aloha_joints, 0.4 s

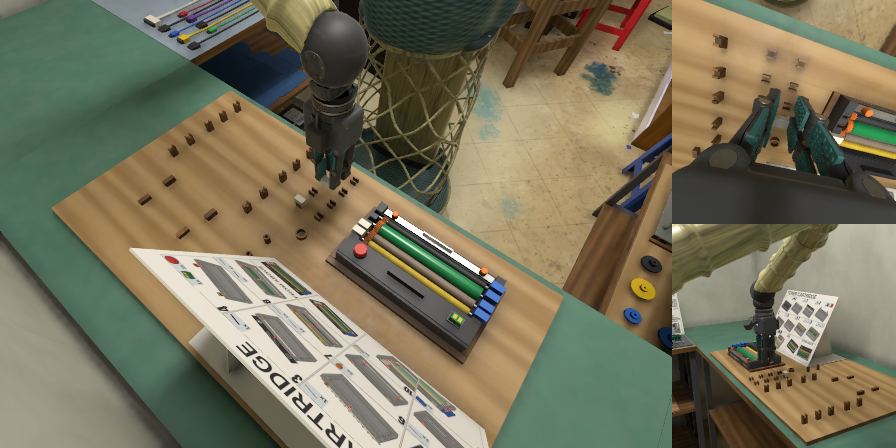R joints 114 16 58 110 -74 -60 -89, 629 78 95, 0 0 -100, 15 99 0, 21. Torso joints 619. Camera 986 290 585, -45 -26 -85, -51 86 1
[1.994, 0.279, 1.011, 1.918, -1.294, -1.045, -1.547, 0.19, 0.619]

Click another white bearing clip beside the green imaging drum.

[1.951, 0.129, 1.060, 1.778, -1.255, -1.069, -1.526, 0.00, 0.618]
